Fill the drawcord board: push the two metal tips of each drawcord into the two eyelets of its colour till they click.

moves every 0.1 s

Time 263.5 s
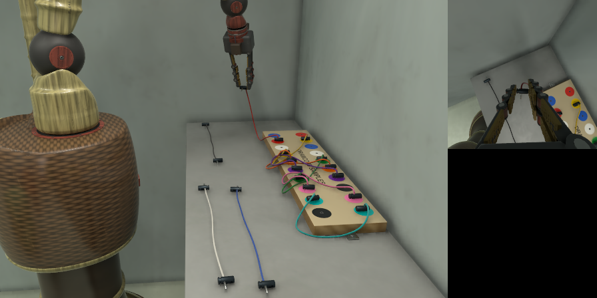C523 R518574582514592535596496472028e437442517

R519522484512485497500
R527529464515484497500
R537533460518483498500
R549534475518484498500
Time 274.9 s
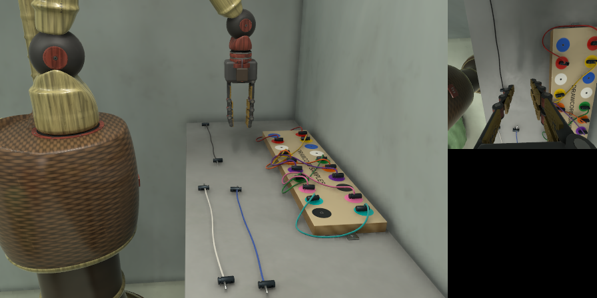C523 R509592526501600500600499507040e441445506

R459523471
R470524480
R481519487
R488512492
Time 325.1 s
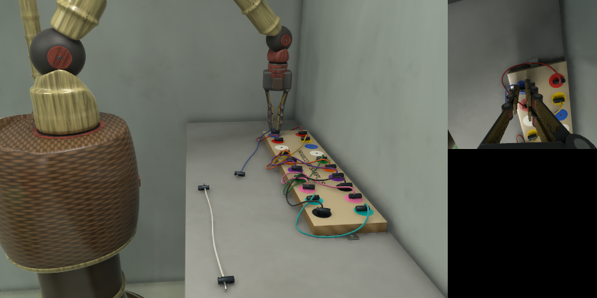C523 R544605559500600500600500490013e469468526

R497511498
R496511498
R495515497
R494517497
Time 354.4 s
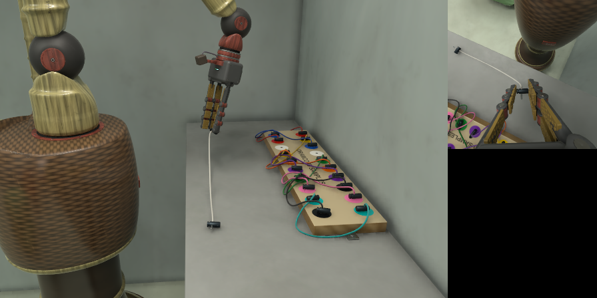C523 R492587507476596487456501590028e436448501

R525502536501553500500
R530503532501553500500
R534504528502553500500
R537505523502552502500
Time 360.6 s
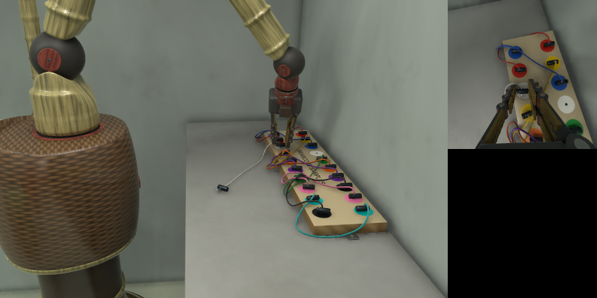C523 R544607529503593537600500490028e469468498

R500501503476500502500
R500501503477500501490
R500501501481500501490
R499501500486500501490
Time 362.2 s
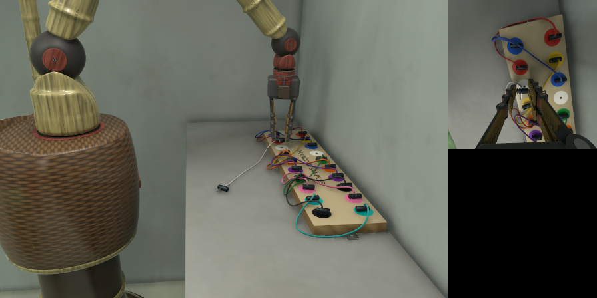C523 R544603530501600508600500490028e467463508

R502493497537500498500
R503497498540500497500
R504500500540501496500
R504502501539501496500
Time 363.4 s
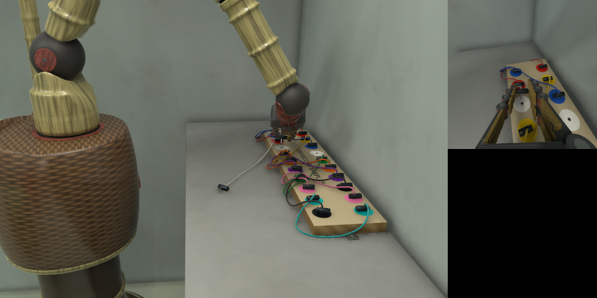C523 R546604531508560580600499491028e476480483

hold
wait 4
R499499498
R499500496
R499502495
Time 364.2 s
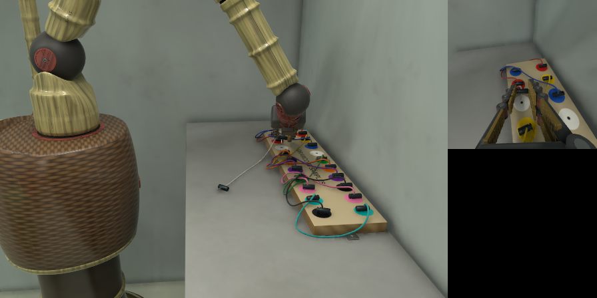C523 R546604530508560580600499491028e476480483

R498503496
R498504498
R499503501
R499503502
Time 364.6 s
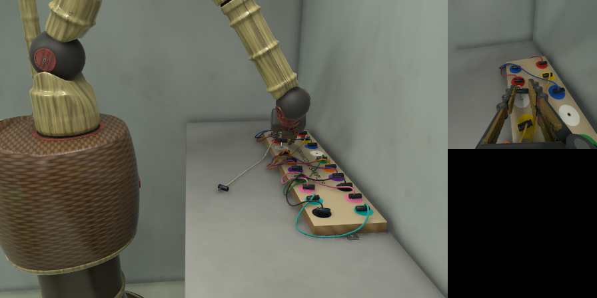C523 R546606529508560580600499491028e477482482

R499503501
hold
hold
R498499500
hold
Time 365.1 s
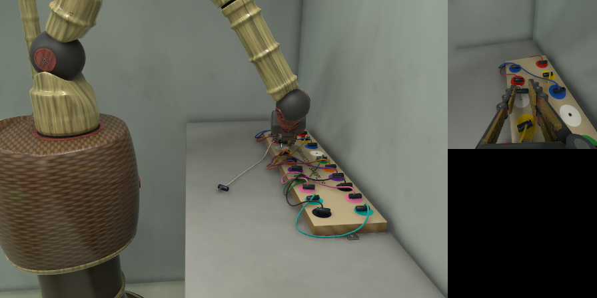C523 R546607530508560580600499491028e477482482

hold
R498498498497500501500
R498498497494500501500
R498498496489500501507
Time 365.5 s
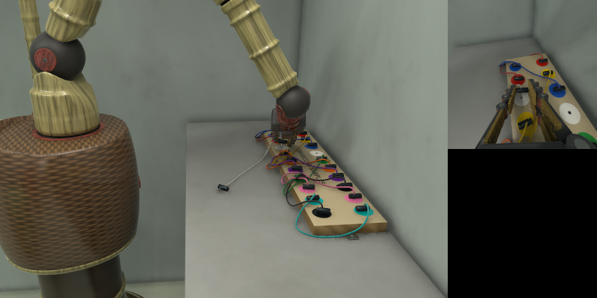C523 R546607529508564577600500490029e477481483

R498499496486500501500
R498499496482500501500
R498499497479500502500
R498499499477500502500
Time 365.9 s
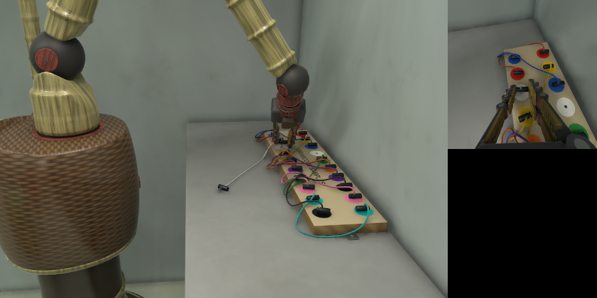C523 R546607527506581558600500490029e473473488

R498499501475500502500
R498500503474500502500
R499500504474500502500
R499501504475500502500
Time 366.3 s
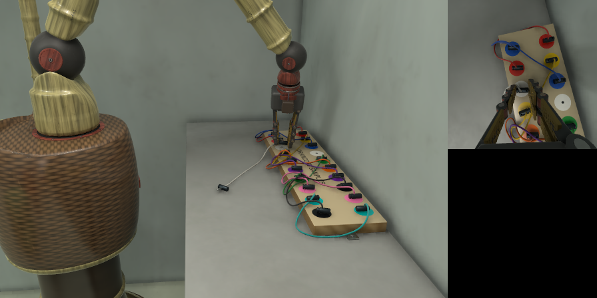C523 R546607528503596526600500490028e470467500

R499502503476500502490
R499503502481500501500
R498504500486500501500
R498504499492500501500
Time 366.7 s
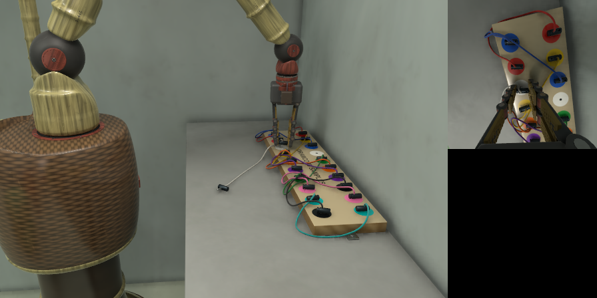C523 R546608529501600501599499490028e471467510

R497505498
R497505498
R497505498
R497504499
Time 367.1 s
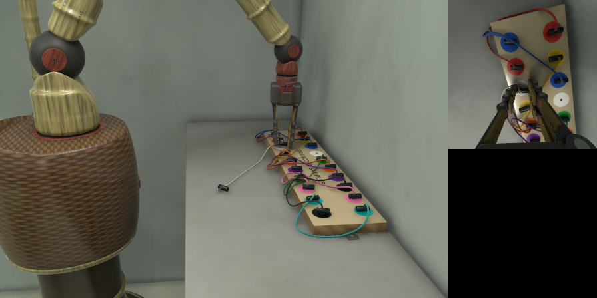C523 R546609529501600500599499490027e471468511

hold
hold
R497502499500500501510
R498500499500500501507
hold
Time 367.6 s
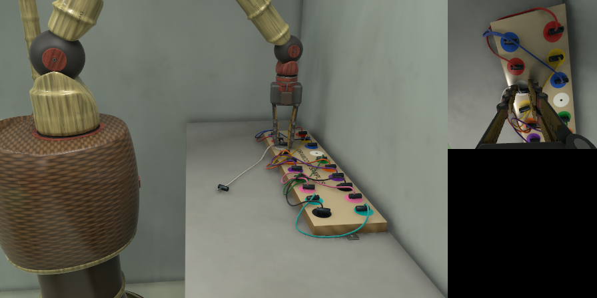C523 R546609529500600500599500490029e471468511

R498498500
R497489503
R498481505
R499482505
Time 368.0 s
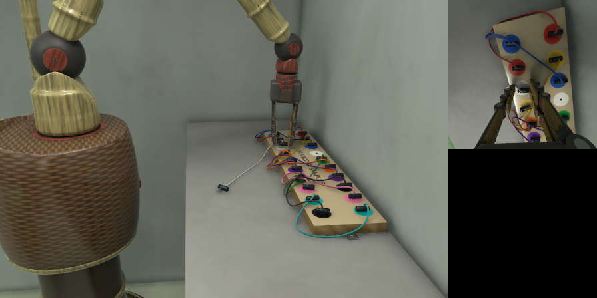C523 R546606530500600500599500490034e470466511

hold
R499499500500500500500
R500499499500500500479
hold
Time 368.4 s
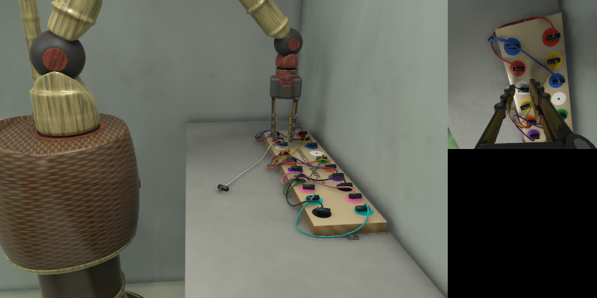C523 R546604531500600500599500490034e469465512

hold
hold
R499499499
hold
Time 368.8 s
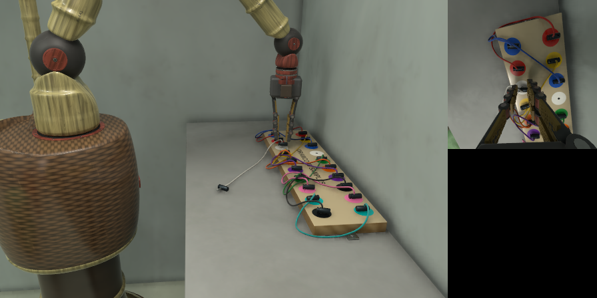C523 R546604531500600500599500490018e469465512

hold
hold
R499499499
R498504499
R498509499
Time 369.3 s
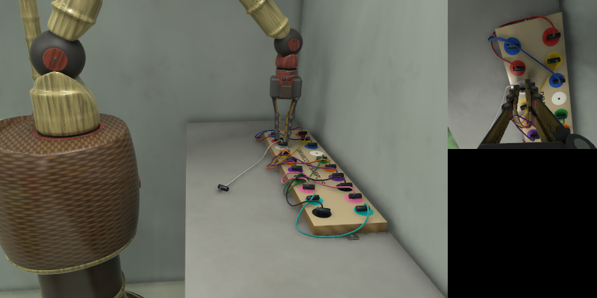C523 R546605531500600500599500490013e469466512

R497511499
R496511499
R495514498
R494516498
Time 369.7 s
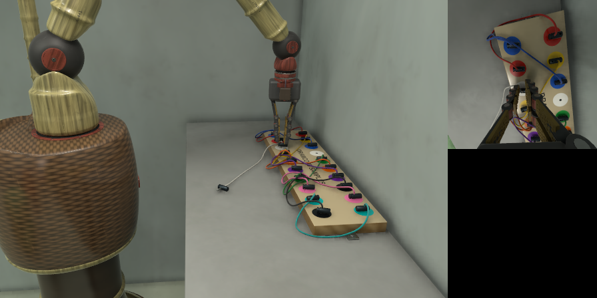C523 R545607531501600500599499490013e470467512

hold
hold
R497506498
R499499499501500502526
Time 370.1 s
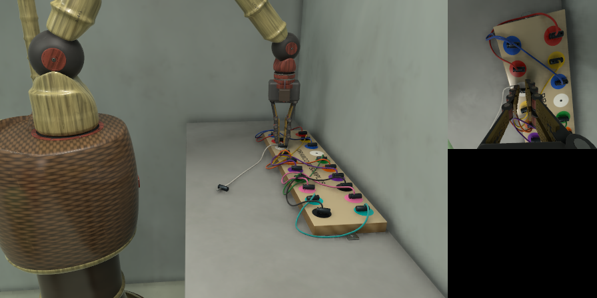C523 R545607531501600500599499490013e470467512

R499489498
R497478496
R488464486500503500500
R477460473500507499500
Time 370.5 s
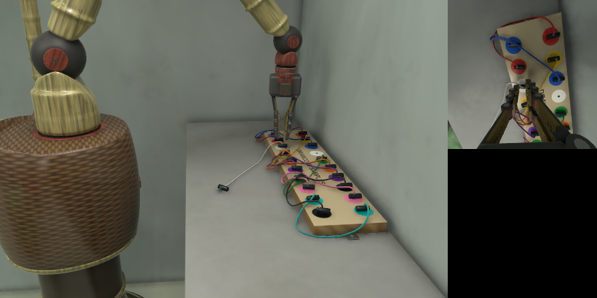C523 R544600529500600500599500489018e466462510

R466466457500513500500
R459479447500517501500
R457490442500519501500
R456496440500520501500
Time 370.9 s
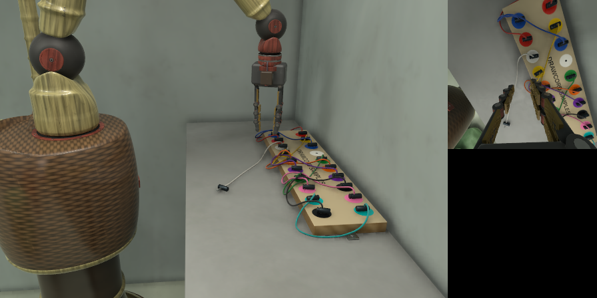C523 R529591510501600501595499468039e452450500

R455499440499521501500
R454503440499521501500
R456509442499519501500
R458515446499516501500
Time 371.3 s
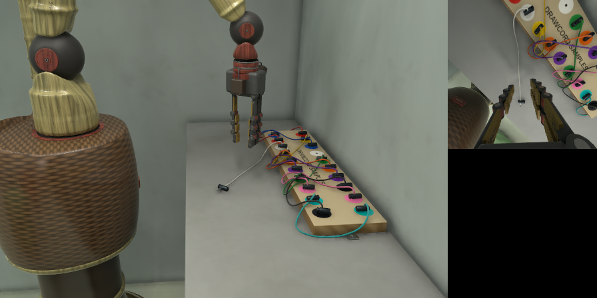C523 R511592487501600501582500443039e441445490

R466522456499512501500
R474525467499508501500
R484521480
R490513488
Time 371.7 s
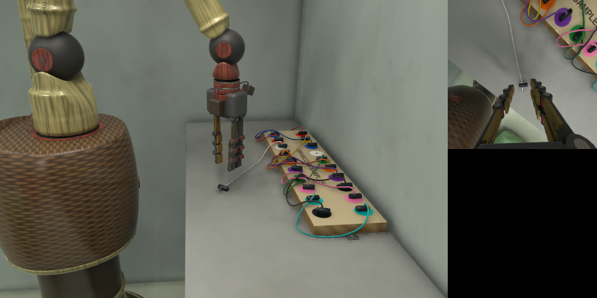C523 R500601473500600501575501434039e441447483

R495505495
hold
R498499500
hold
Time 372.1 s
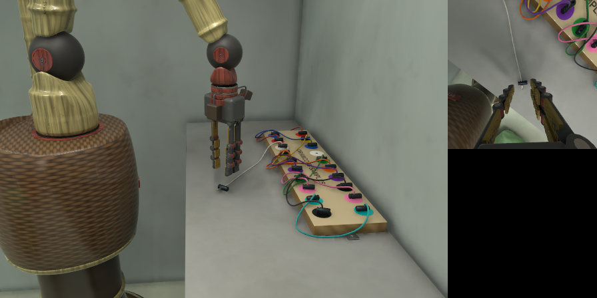C523 R499603471500600500575500434039e441447483

hold
hold
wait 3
R501511503495496503500
R503522505491492506500
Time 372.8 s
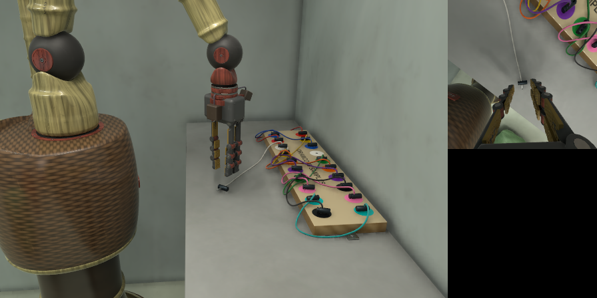C523 R499604471499600498576500435039e443448483

R503527506492493506500
R501521503
R498514500
R497508499
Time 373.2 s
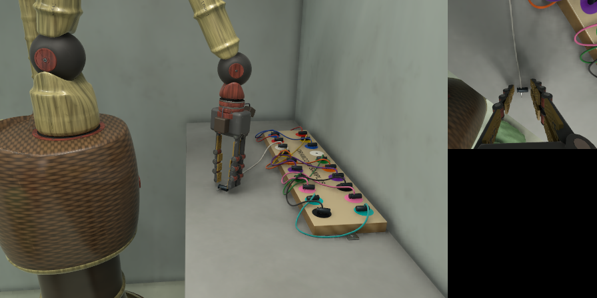C523 R500614473493599491580500440039e452455485

R499504500
hold
hold
R499498500500500500487
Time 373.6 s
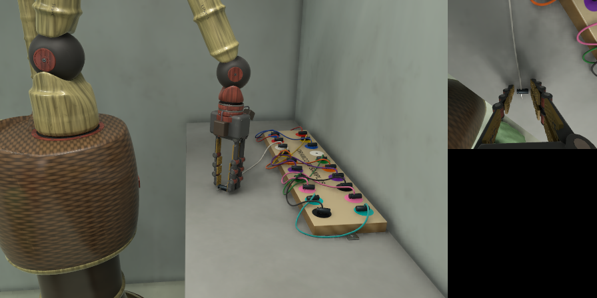C523 R500615473493599491580500440039e453456485

hold
hold
hold
hold
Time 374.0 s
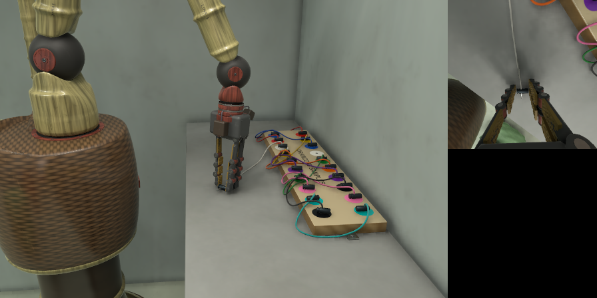C523 R500615473493599491580500440028e453456485

hold
R498498500501500499500
R498498500506500496500
R497497499511500493500
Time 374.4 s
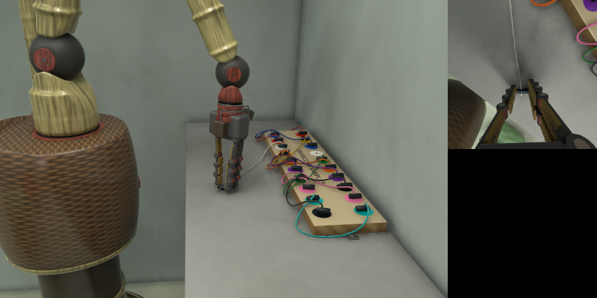C523 R500615473495600494580500440028e452455484

R497497497513500490500
R497497496514500489500
R497498497513500490500
R498497498512500491500
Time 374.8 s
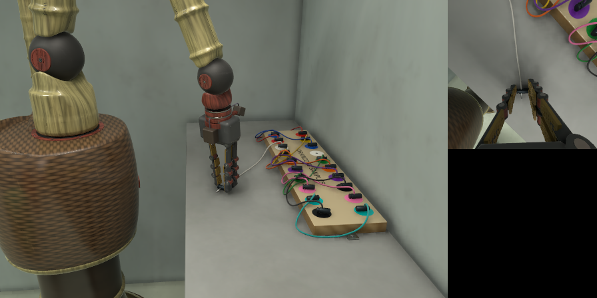C523 R499615472509599513580500440028e446454477

R499493499509500493500
R499487500506500495500
R499478500
R498474500502499499500
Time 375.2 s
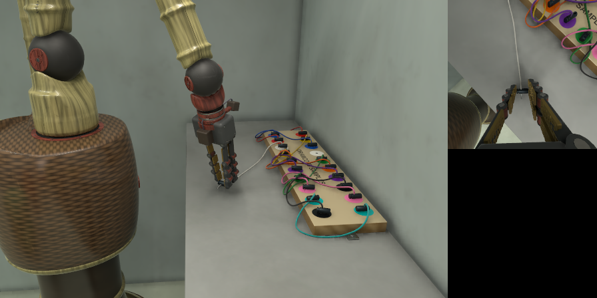C523 R499610471516596522580500440028e439453475

R499480500
hold
hold
hold
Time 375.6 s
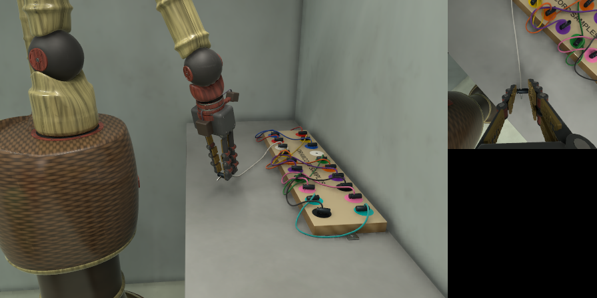C523 R499606471517596523580500440028e436451476

hold
R499496501
R500486502
R502473505
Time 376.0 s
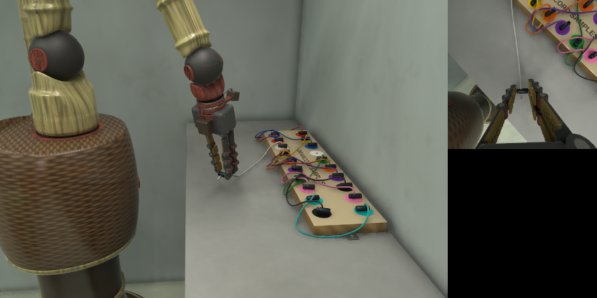C523 R499604471516596523580500440028e435450476

R505454510500498500500
R508440516500495500500
R510436528500492500500
R510443541500491500500
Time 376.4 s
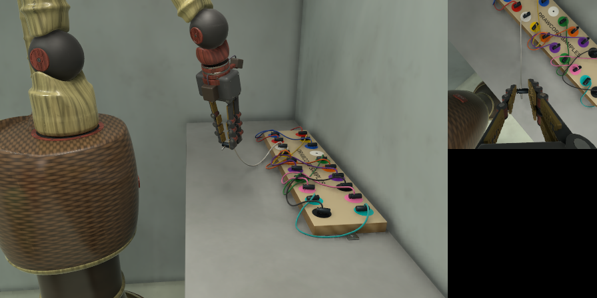C523 R502583478516596523583500445028e424440483

R511457555500490500500
R511470565501489500500
R510482571501488500500
R509488573501488499500
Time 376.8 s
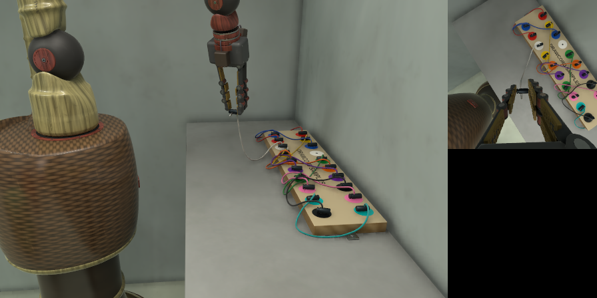C523 R507570502512596524590499457028e419436491

R508493573501487498500
R508496574502487498500
R509499574504487498500
R509501573506487498500
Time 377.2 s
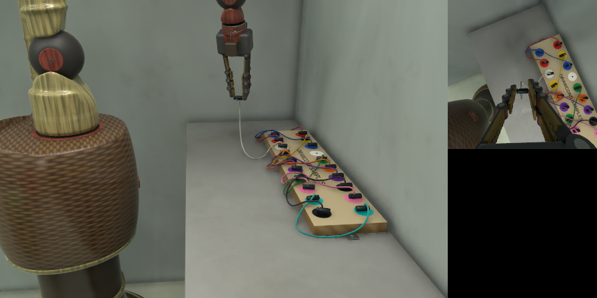C523 R511569531510596527596498474028e424438498

R510502571508487497500
R511504569510487497500
R513507562511489497500
R515510550510491498500
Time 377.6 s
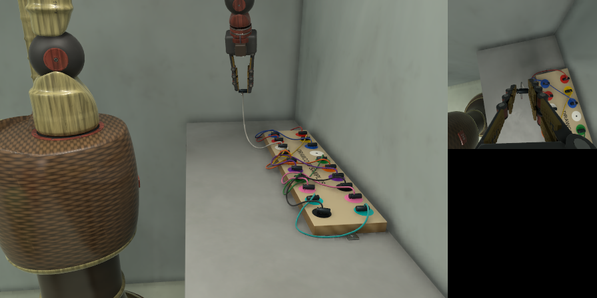C523 R516571558507592538599496490028e433442506

R516515524509492499500
R517519497509493499500
R521524467511493500500
R526527449512493500500
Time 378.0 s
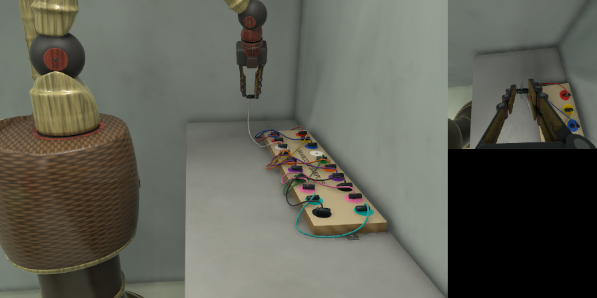C523 R523578561503587549600496500028e445449506

R537530447513493500500
R547532456513494500500
R554532466513497500500
R554529469512499500500
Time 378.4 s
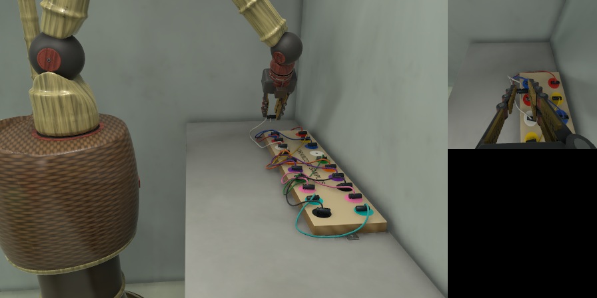C523 R541591542498577564600496508028e466465495

R541522460510500500500
R526516451509500500500
R522511453508501500500
R526510464506501500500
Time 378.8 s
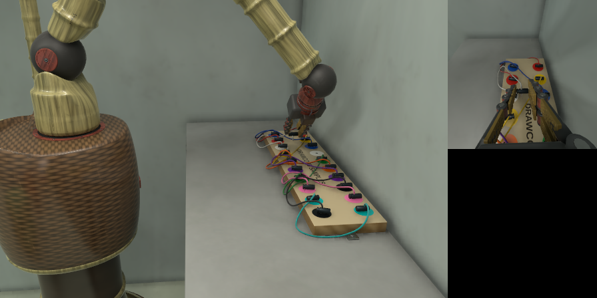C523 R555599524497567574600495508028e480481482

R533510482504500500500
R535508495502500500500
R528505502
R517501502
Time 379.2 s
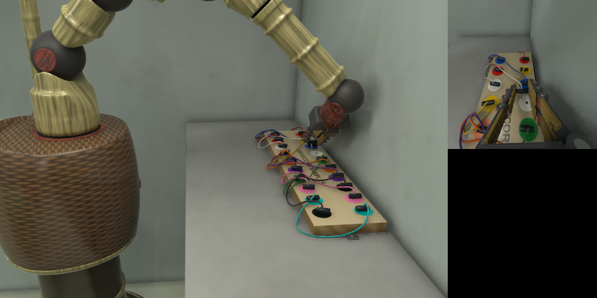C523 R568603519496564576600496508028e488493478

R506499502
R501497501
hold
hold
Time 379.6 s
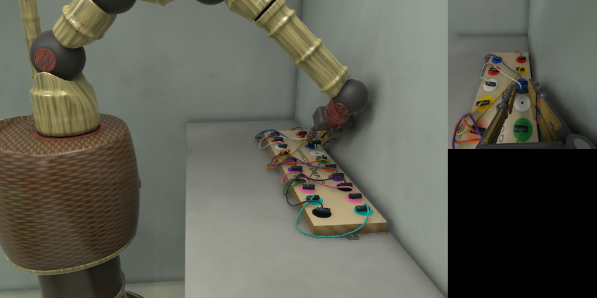C523 R570603519497565576600495508028e489494478

hold
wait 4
R499499497501500500500
R499500495
R499502494
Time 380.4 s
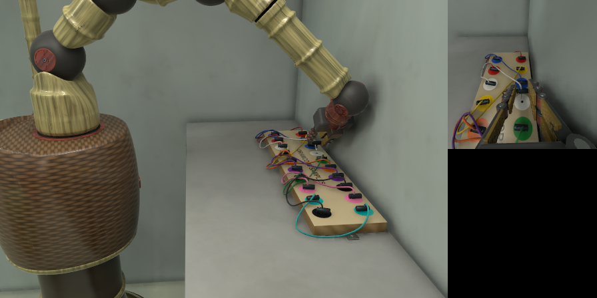C523 R570603518497564577600495508028e489495477

R499502496
R499503499
R499504501
R499504502
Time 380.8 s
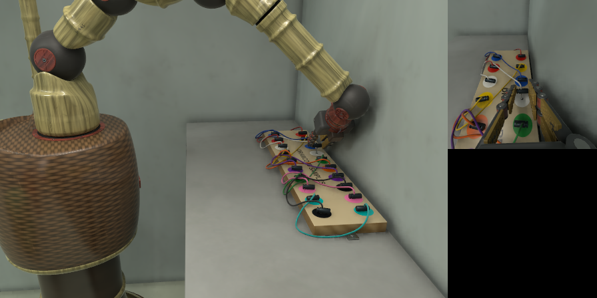C523 R570605517497564577600495508028e490497477

R498503501
hold
hold
R499500499497500500500
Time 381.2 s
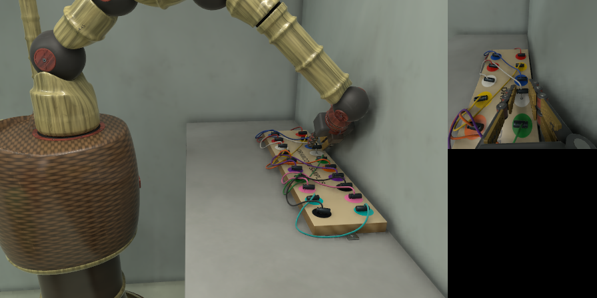C523 R570606517497564577600495508028e490497477

R500500498494500499500
R499500497490500499500
R499500495487501499500
R499501496483501499497
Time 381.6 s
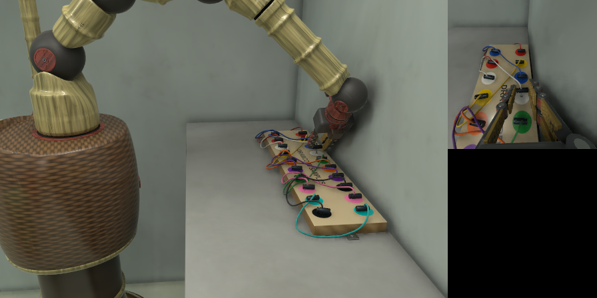C523 R571606516498572569600495508029e489493479

R499501497480501498500
R499500500477501498500
R498499502476501498500
R498500503475501497500
